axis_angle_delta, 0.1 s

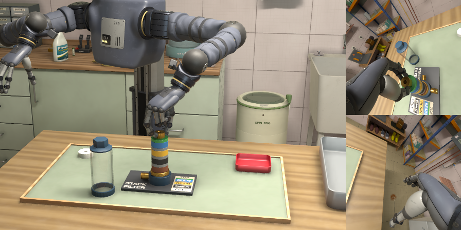R 593 7 242, 0 0 -100, 100 0 0, 96, tips 15 -12 123, 21 106 124, 4 106 125, -13 107 122, -28 104 102. L 527 541 179, 0 0 -100, -89 46 0, 23, tips 15 -28 124, 24 -66 125, 7 -66 125, -10 -40 60, -21 -40 55. Base. Camera 1604 1353 693, -77 -55 -33, -58 81 0

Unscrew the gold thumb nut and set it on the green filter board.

right position: 0.1 0.0 0.0
left position: 0.0 0.0 0.0; rotation: 0.00 0.01 1.00 19.9; gripper: 0.8; thumb: 0.2 -1.3 -0.4; index: -0.1 0.7 -0.2; middle: 0.0 0.8 -0.3; ring: 0.0 -0.1 -0.3; little: 0.0 -0.1 -0.2
base: 0.0 0.0 0.0
